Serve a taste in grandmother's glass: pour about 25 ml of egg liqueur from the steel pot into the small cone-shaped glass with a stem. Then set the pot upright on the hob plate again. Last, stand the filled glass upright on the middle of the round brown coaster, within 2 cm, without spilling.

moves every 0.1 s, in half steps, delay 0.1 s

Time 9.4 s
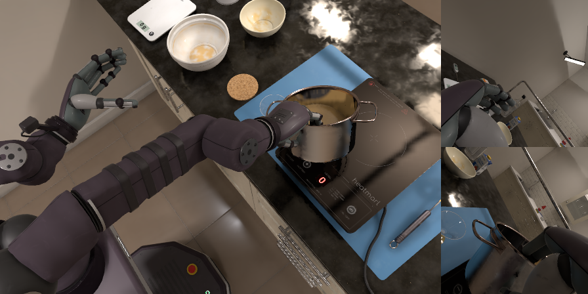C565 R517674330539592496550483585001t517528639i522545639m505544638r488546637l472564621e417605252 L431634351594504533533502406114t515524637i521391641m504391641r487390636l472389618e310603277

R462478512473474490500
R467480512475476491500
R474484512476478490500t499533487i497490495m500495497r502491494
R480486509477480488500
R484490507480482487500
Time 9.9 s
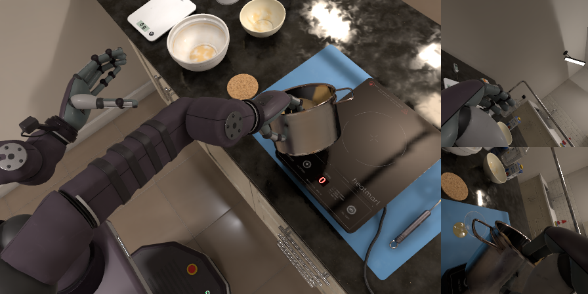C565 R510671333544588483533502594001t516529639i521545640m504544638r488546637l472564621e418604250 L431634351594504533533502406114t515524637i521391641m504391641r487390636l472389618e310603277

R487492506481484488500
R489492507486486489500
R491492504487488490500
R492492505491490492500t499531488m501494496l500496499
R494492501494492491500
